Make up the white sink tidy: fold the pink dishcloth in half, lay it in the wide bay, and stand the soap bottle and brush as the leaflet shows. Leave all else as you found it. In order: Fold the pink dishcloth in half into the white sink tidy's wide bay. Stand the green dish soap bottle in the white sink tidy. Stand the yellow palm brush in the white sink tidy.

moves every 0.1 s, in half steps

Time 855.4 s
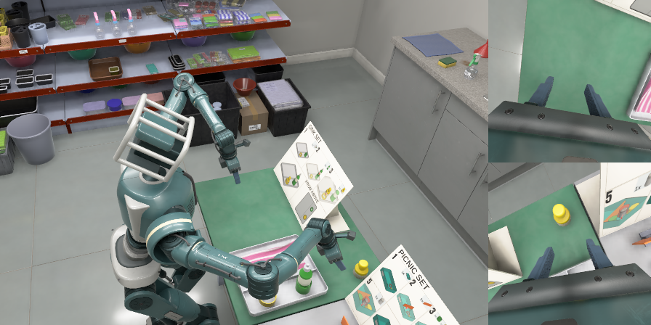C542 R600821475551586505510499401062e523759417 L502813572520598506531500405060e449738628

R592534528503504472500
R571526523504502478500
R543516516504502486500
R521508508
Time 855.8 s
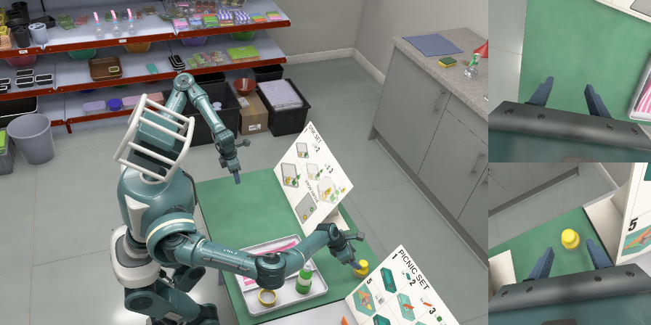C542 R614826480563577505509500400062e528763426 L502813572520598506531500405060e449738628

R508504502
hold
hold
R512516501
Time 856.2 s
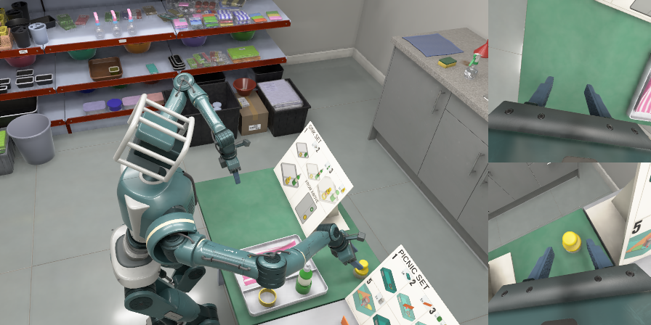C542 R615827480564577506508500400062e529764426 L502813572520598506531500405060e449738628

R526534503
R534544505
R534542505
R526530503
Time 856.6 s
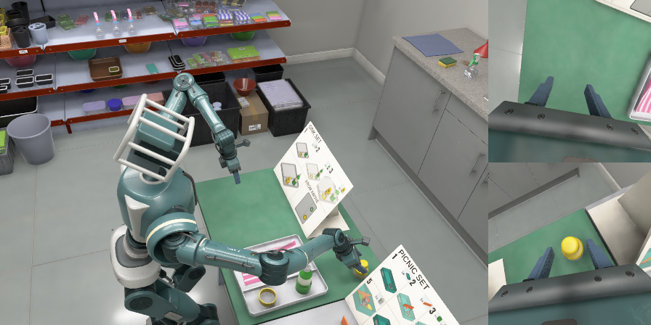C542 R622835481564577505508500400062e531769433 L502813572520598506531500405060e449738628

R516520500501500498467
R508508500
hold
hold
